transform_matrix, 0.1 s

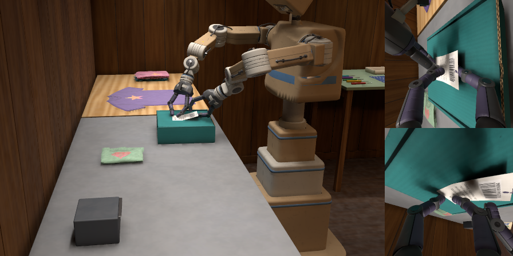R 556 21 91, 35 42 -84, -77 64 -1, 13, tips 0 -15 146, 0 14 147. L 477 45 103, 65 -45 -62, -69 2 -73, 20, tips 0 21 145, 0 -16 146. Base. Camera 730 1834 628, -13 -94 -32, -99 13 0
right matrix: -0.529 -0.771 0.355 0.556 -0.647 0.637 0.418 0.021 -0.549 -0.008 -0.836 0.091; gripper: 0.013; thumb: 0.000 -0.015 0.146; index: 0.000 0.014 0.147
left matrix: -0.337 -0.685 0.646 0.477 -0.895 0.020 -0.445 0.045 0.292 -0.728 -0.620 0.103; gripper: 0.020; thumb: 0.000 0.021 0.145; index: 0.000 -0.016 0.146
base: 0.000 0.000 0.000

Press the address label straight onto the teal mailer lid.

right matrix: -0.531 -0.771 0.352 0.555 -0.649 0.637 0.416 0.021 -0.545 -0.007 -0.838 0.087; gripper: 0.016; index: 0.000 0.017 0.148
left matrix: -0.338 -0.686 0.644 0.476 -0.894 0.021 -0.447 0.045 0.293 -0.727 -0.621 0.103; gripper: 0.019; thumb: 0.000 0.020 0.147; index: 0.000 -0.017 0.146
